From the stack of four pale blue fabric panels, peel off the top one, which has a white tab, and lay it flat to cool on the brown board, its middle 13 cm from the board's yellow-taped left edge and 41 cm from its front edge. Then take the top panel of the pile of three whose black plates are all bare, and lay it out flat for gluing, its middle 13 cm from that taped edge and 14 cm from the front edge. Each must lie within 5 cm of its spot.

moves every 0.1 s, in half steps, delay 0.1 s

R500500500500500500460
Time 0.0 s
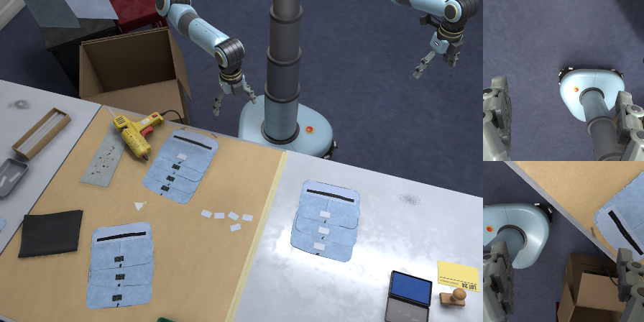C556 R481754469500600499410500456104e435700534 L638737486500600499410500456104e604700556

R488504500500506500460
R471510502502514501460
R455516501502524501460
R448520502500532500469
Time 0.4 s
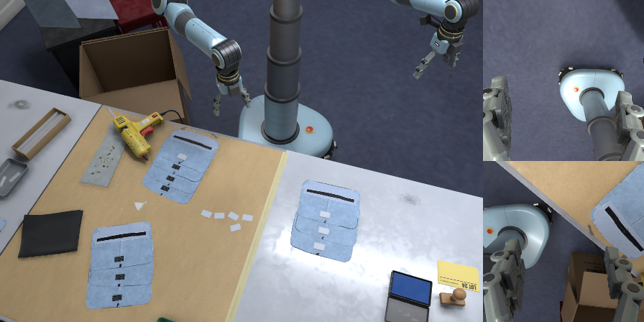C556 R478755469500600500408500462079e432699534 L639737486500600499410500456104e604700556

R450520503500536500500
R454518503500536500500
R458516501500536500500
R458516501500536500500
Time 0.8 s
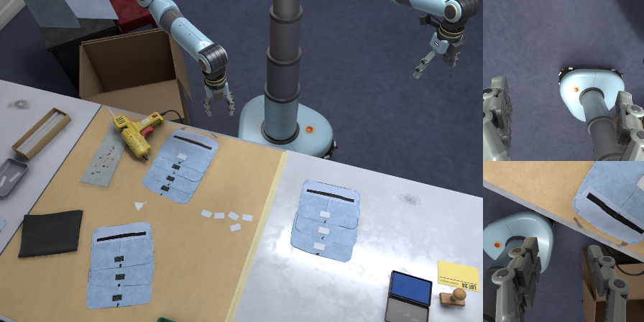C556 R468759469500600500401500486055e422692533 L638737486500600499410500456104e604700556

R458516501500536500500
R458516501500536500500
R457516503499536502500
R455516501499536502500
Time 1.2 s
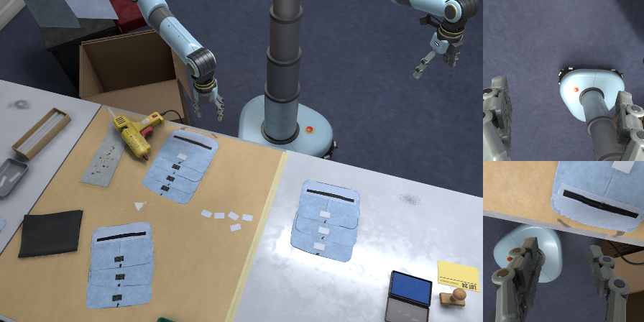C556 R460763469500600500401500511055e415685532 L638737486500600499410500456104e604700556

R451518501500536500500
R446522501500536500500
R448520502500528500500
R457516503500516500500
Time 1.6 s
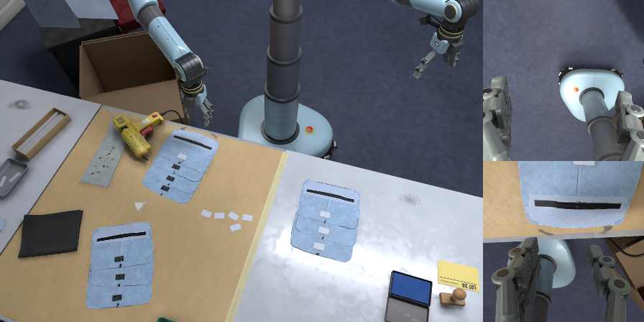C556 R450767469500600500407500536055e410679531 L638737486500600499410500456104e604700556

R471510502500506500500
hold
hold
hold
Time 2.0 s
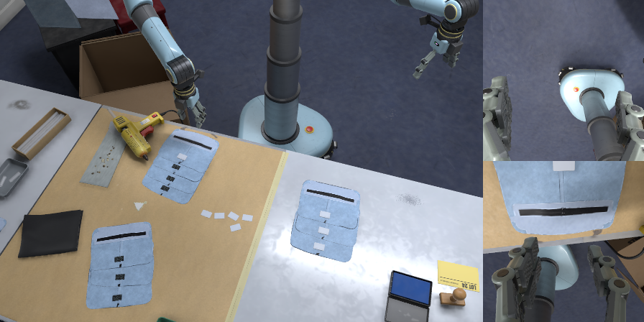C556 R445769470500600500408500540055e408676531 L638737486500600499410500456104e604700556

hold
R500504500 L499504502
R500518500e500518500 L500516500e500518500
R502534501e500534500 L500536500e500536500
R502550501e501550503 L499550502e500548500
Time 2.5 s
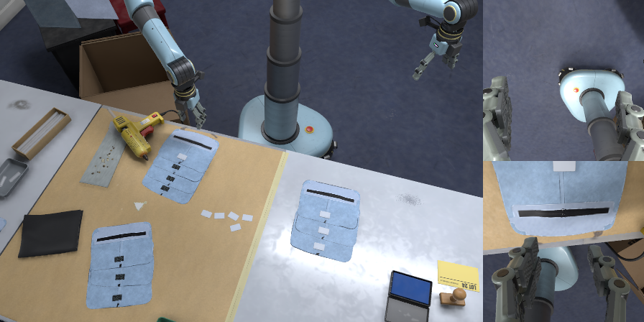C556 R445772470500600500408500540055e408677531 L638740486500600499410500456104e604701556

R500554500e505554503 L500554500e499548502
R499554502e505552503 L500552500e499548502
R499548502e502546501 L500548500e500546500
R500542500e498542499 L499542502e500546500
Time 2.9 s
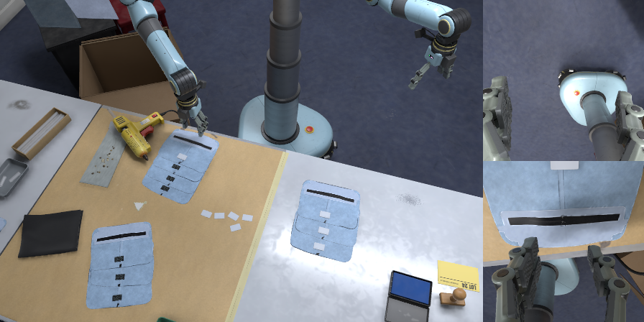C556 R445782470500600500408500540055e409688531 L638751486500600499410500456104e604711556

R500534500e493534496 L500536500e501544498
R501522498e488520493 L500522500e502536497
R500508500
hold
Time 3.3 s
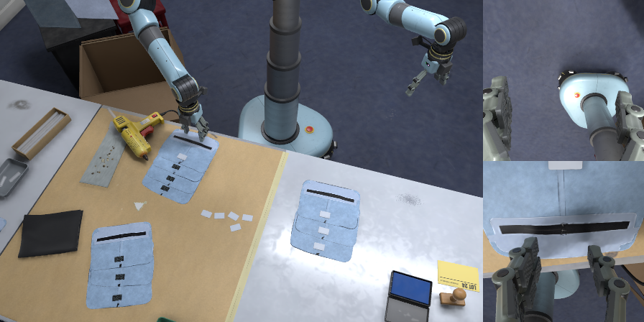C556 R445789470500600500408500540055e407695530 L638757486500600499410500456104e604721556

hold
hold
hold
R503508506498498499500
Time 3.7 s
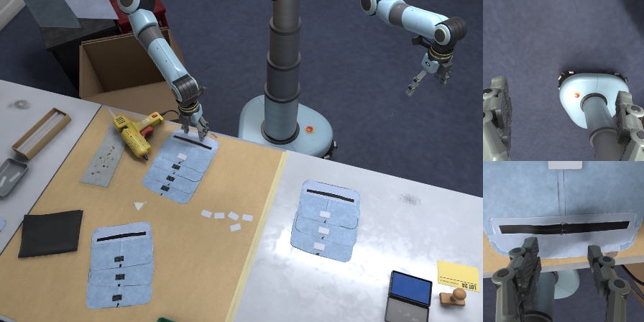C556 R445789470500600500408500540055e407695530 L638757486500600499410500456104e604720556

R507516511498496499500
R507520511
R504518505500498500500
R499516502
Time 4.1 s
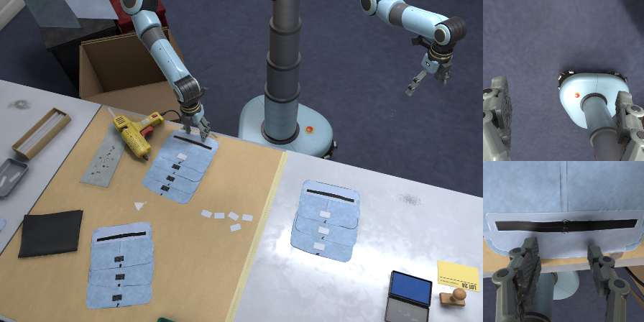C556 R446792471501600499408501538055e409697532 L638757486500600499410500456104e604720556

R499516502
hold
L500500500
hold
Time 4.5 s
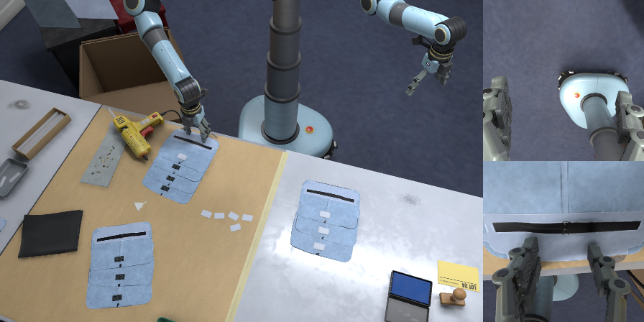C556 R446793471500600499407501538055e410699533 L638757487500600499410500456104e604720556

hold
R499510502500500500490
R499510502500500500490
R499510502500500500490
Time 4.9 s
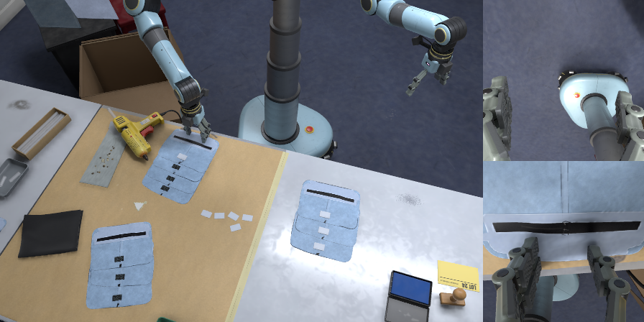C556 R446793471501600499407501538052e410699533 L639757487500600499410500456104e604720556

R497512501502500501490
R497512501501500498490
R496512502501500498490
R496512502502500501490
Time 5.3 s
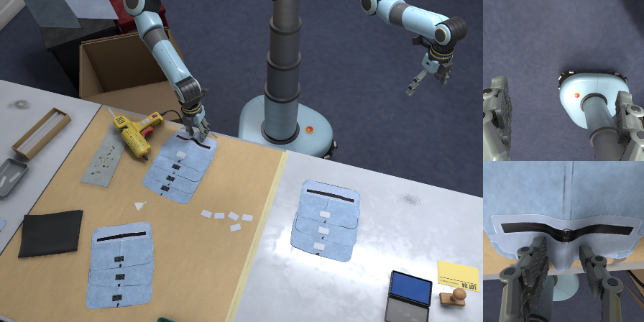C556 R446793471501600499407501537035e410699533 L639757487500600499410500456104e604720556

R496512502502500501490
R496512502502502501490
R495512501502502501490
R496512502
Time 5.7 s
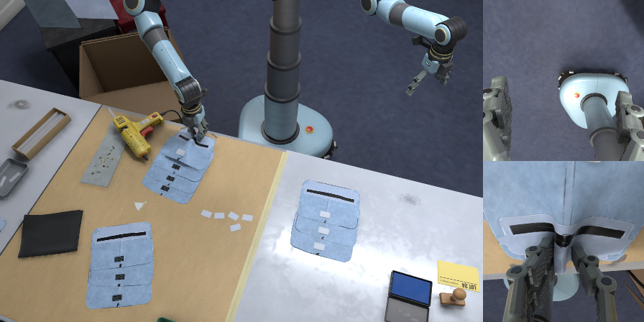C556 R446793471501600499407501538017e410699533 L639757487500600499410500456104e604720556

R496512502500500500497
hold
hold
R496508502502500501494
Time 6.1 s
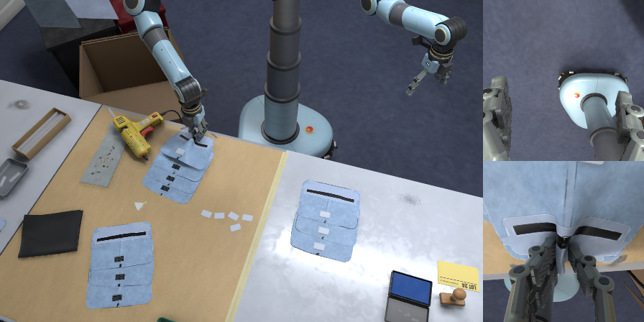C556 R446793471501600498407501538011e410699533 L639757487500600499410500456104e604720556

R496500502502500501494
R496494502
R497490501
R498484499
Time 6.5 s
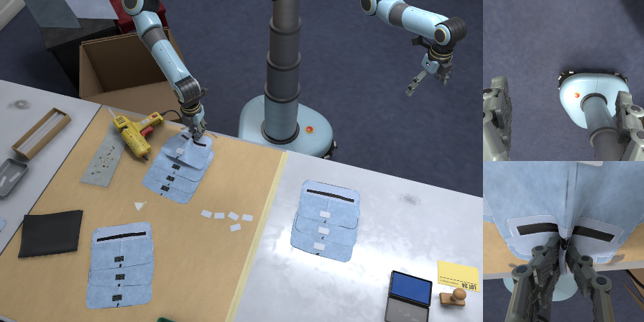C556 R446792471500600499407501538003e410698533 L638757486500600499410500456104e604720556

R500478500
R499466497
R498452492
R494440483
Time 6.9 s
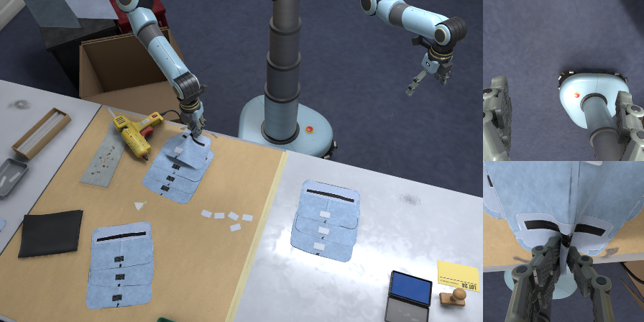C556 R445785471500600499407501538003e405690529 L638757486500600499410500456104e604720556

R490436473
R488444472
R491460476
R495476485
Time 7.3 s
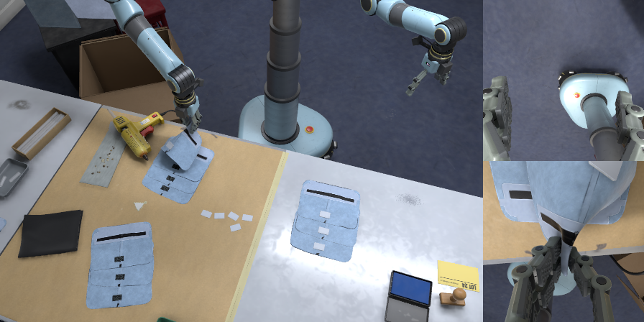C556 R444775466500600499407501538003e400677519 L638757486500600499410500456104e604720556

R497488494
hold
R500500500
hold
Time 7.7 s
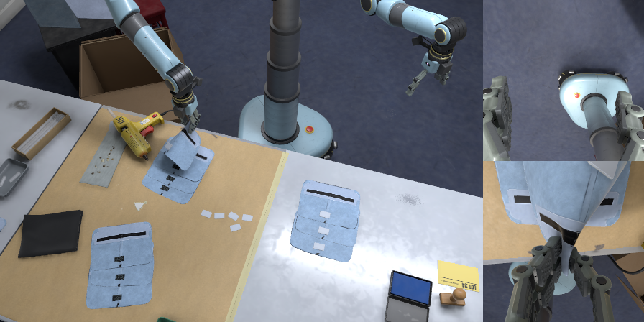C556 R443773465500600499407501538003e399671515 L638757486500600499410500456104e604720556

hold
hold
hold
R503484483
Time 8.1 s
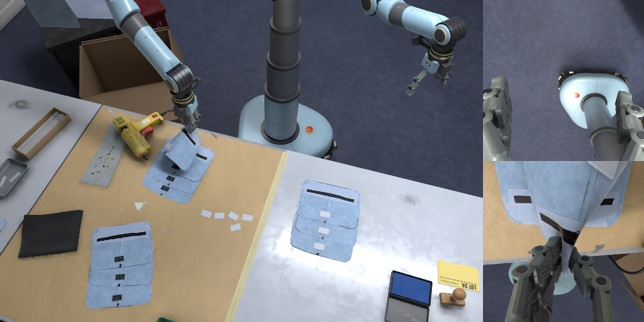C556 R443773465500600499407501538003e399672515 L638757486500600499410500456104e604720556

R508466463502500501500
R514448436
R519436423502498501500
R519430416
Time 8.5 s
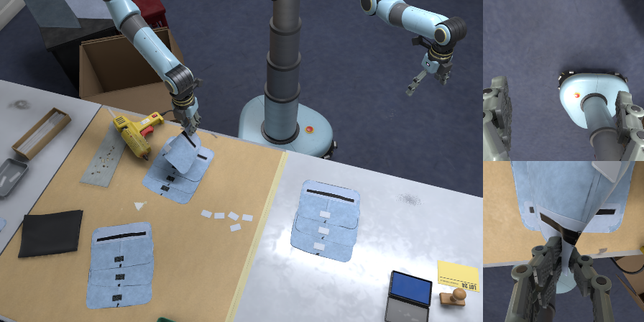C556 R445766456500600500407500537003e400672512 L638757486500600499410500456104e604720556

R520428414500496500500
R519428412
R519428412498498499500
R521428413498498499500
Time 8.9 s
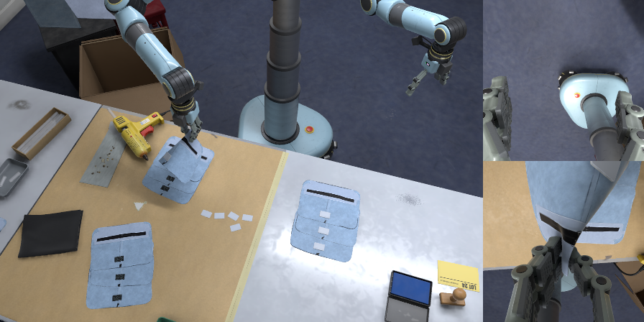C556 R449751438500600501407500535003e406681507 L638757486500600499410500456104e604720556

R520428414499496502500
R521428413499496502500
R521428413
R519428412499498502500
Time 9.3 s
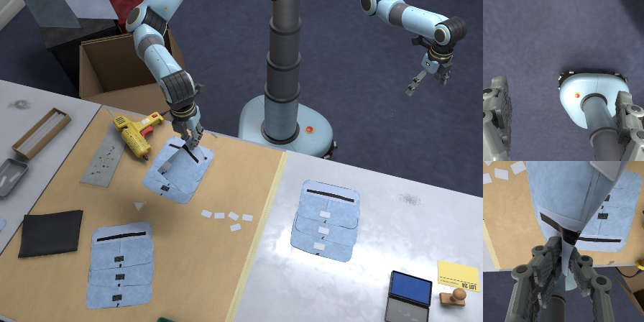C556 R453736421501600501406500533003e420692495 L638757486500600499410500456104e604720556

R521428413499498502500
R521430413
R520432414497498501500
R518440422
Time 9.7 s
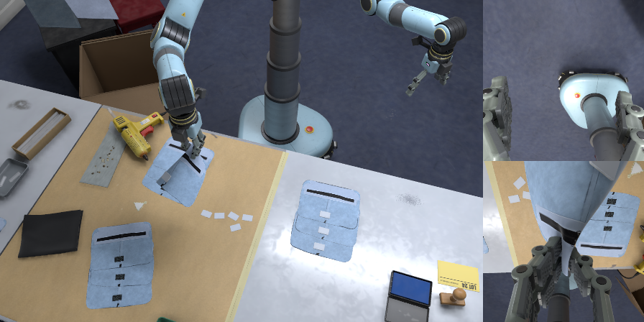C556 R457720401501600501405501532003e444690475 L638757486500600499410500456104e604720556

R514448436
R512460456
R508472470499500502500
R504486486
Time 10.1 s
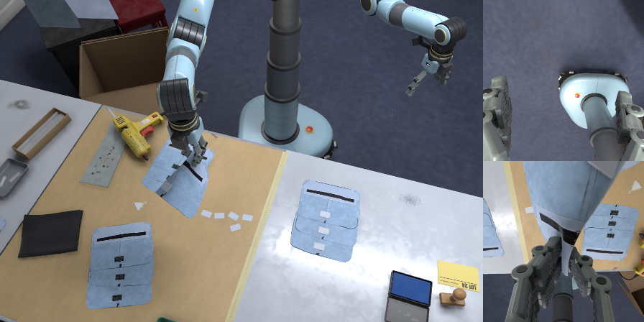C556 R459712392501600500405501532003e453683467 L638757486500600499410500456104e604720556

hold
R500500500
hold
hold
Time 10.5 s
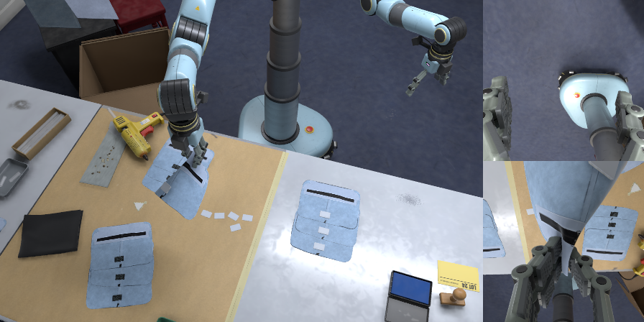C556 R460711390500600500405500532003e455680465 L638757486500600499410500456104e604720556

R500500500 L500502500
R499512502e500514500 L499512502e500514500
R499530502e500532500 L499530502e500532500
R499548502e500548500 L499546502e499546502
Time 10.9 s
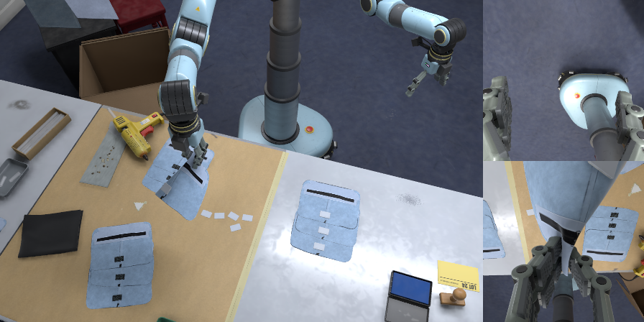C556 R460712390500600500405500532003e455681465 L638759486500600499410500456104e604721556

R500554500e500550500 L500554500e499548502
R500554500e500550500 L500554500e499546502
R500546500e500546500 L501546503e500546500
R500530500e500540496 L500530500e502544497
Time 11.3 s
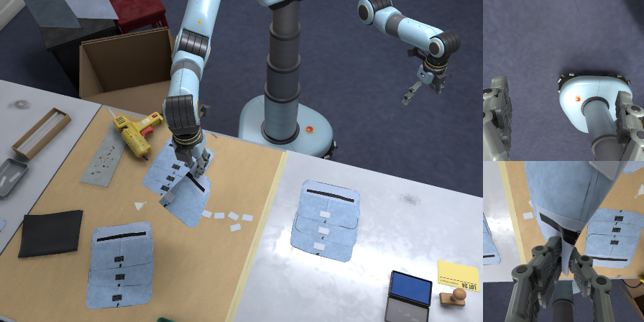C556 R460723390500600500405500532003e455691466 L638770486500600499410500456104e604730556

R500512500e500524496 Le502528497
L500500500
hold
hold
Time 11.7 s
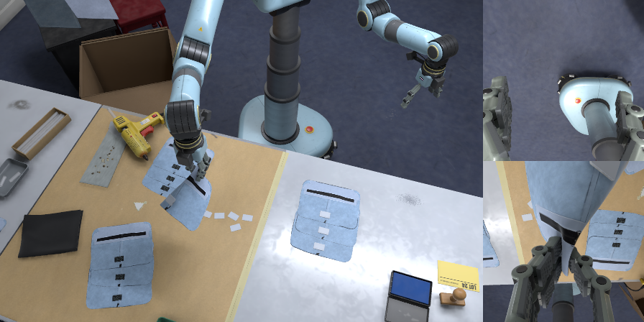C556 R460726390500600500405500532003e455697465 L638772486500600499410500456104e604736556

hold
hold
R499514502
R499530502499500502500
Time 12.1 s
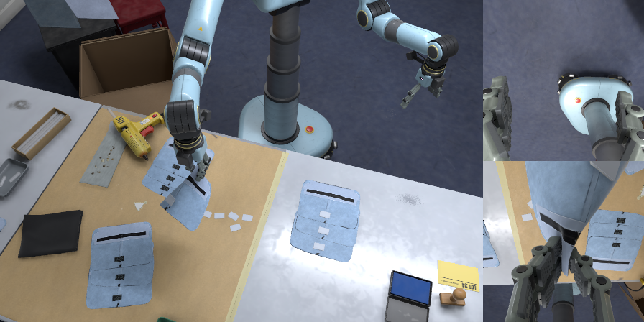C556 R460727390500600500405500532003e455697465 L638772486500600499410500456104e604736556

R499548502
R499554502
R501546503
R501532503
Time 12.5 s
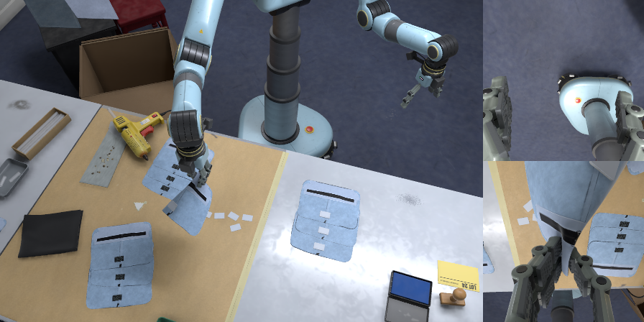C556 R459736390500600500405500532003e455700467 L638772486500600499410500456104e604736556

R500514500
R500506500
hold
hold
